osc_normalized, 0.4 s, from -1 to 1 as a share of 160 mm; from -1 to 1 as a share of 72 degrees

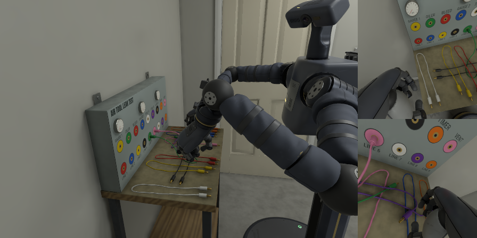R 546 -144 903, 0 0 -100, 87 -50 0, 19, tips 17 23 107, 17 70 108, 7 43 75, -10 40 66, -21 39 59. L 451 361 1040, -22 -39 -89, -94 -17 31, 11, tips 17 -28 106, 18 -65 108, 7 -43 75, -10 -40 66, -22 -39 60. Base. Camera 369 932 1369, 22 -91 -35, -98 -22 -5

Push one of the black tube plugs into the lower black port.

[0.016, 0.205, 0.164, 0.048, -0.023, 0.007, 0.81, 0.000, 0.019, -0.012, 0.009, -0.033, -0.018, 0.000, -0.001, -0.012, 0.000, 0.001, -0.006, -0.002, 0.000, -0.006, 0.000, 0.000, 0.000, 0.000, 0.000, 0.000, 0.77, 0.000, 0.000, 0.000, 0.000, 0.000, 0.000, 0.000, 0.000, 0.000, 0.000, 0.000, 0.000, 0.000, 0.000, 0.000, 0.000, 0.000, 0.000]
